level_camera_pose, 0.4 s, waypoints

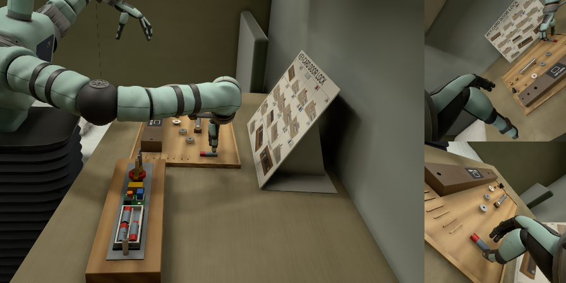R 28 464 993, 0 100 0, -4 0 100, 25, tips 13 20 104, 20 58 105, 5 58 105. L -246 243 1330, 0 100 0, -99 0 -12, 81, tips 13 10 103, 18 -89 104, 3 -90 105. Base. Camera 1327, 2 41 91, 100 -5 0
R507616498500600500496500600025t500500500i500500500m500500500 L438561582500600500401500488081t500500500i500500500m500500500 B500500500

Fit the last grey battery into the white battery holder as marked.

R507622498500600499497501600025i501500500
